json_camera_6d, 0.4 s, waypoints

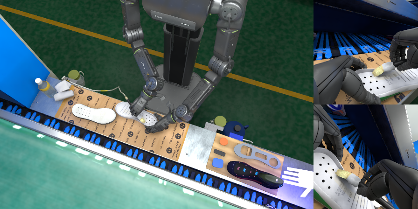R -109 45 1259, -36 40 84, -48 69 -54, 9, tips 14 24 105, 17 48 105, 2 45 105, -10 42 102, -23 42 92. L -32 90 1280, -64 -13 75, 51 -80 30, 70, tips 13 2 104, 18 -79 105, 3 -81 105, -10 -80 102, -23 -78 90. Base. Camera 1252, -2 -36 -93
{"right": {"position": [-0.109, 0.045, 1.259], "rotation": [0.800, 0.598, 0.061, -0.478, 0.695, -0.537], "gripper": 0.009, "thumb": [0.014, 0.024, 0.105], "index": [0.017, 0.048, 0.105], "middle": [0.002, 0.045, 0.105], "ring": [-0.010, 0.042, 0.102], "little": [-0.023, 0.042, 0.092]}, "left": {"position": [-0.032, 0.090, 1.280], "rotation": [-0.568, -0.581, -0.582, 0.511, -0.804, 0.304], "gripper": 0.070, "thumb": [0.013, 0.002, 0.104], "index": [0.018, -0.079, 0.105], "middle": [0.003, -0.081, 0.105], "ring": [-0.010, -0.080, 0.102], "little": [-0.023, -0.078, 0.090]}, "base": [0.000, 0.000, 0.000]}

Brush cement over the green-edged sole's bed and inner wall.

{"right": {"position": [-0.086, 0.060, 1.253], "rotation": [0.793, 0.608, 0.044, -0.493, 0.683, -0.540], "gripper": 0.000, "thumb": [0.010, 0.049, 0.096], "index": [0.017, 0.036, 0.100], "middle": [0.003, 0.038, 0.102], "ring": [-0.009, 0.038, 0.100], "little": [-0.022, 0.042, 0.091]}, "left": {"position": [-0.033, 0.090, 1.281], "rotation": [-0.569, -0.579, -0.585, 0.511, -0.805, 0.300], "gripper": 0.056, "thumb": [0.013, -0.001, 0.104], "index": [0.018, -0.079, 0.106], "middle": [0.003, -0.080, 0.105], "ring": [-0.010, -0.079, 0.102], "little": [-0.025, -0.077, 0.090]}, "base": [0.000, 0.000, 0.000]}
